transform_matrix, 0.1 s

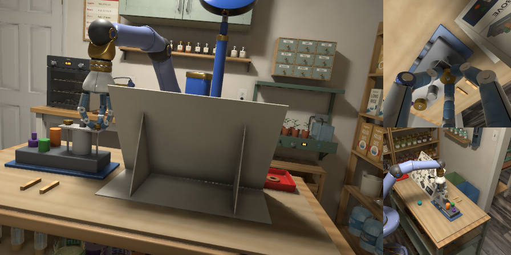R 592 70 153, 0 -1 -100, 85 52 0, 18, tips 0 -16 146, 17 4 145, -13 12 146. Base. Camera 1144 658 313, -87 -45 -18, -47 88 11
matrix: -0.520 0.854 0.000 0.592 0.854 0.520 -0.009 0.070 -0.008 -0.004 -1.000 0.153; gripper: 0.018; thumb: 0.000 -0.016 0.146; index: 0.017 0.004 0.145; middle: -0.013 0.012 0.146
base: 0.000 0.000 0.000

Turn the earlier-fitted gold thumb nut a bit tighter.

matrix: -0.468 0.884 -0.001 0.593 0.884 0.468 -0.009 0.069 -0.008 -0.005 -1.000 0.155; gripper: 0.016; thumb: 0.001 0.009 0.131; index: -0.020 0.002 0.122; middle: 0.009 -0.019 0.122
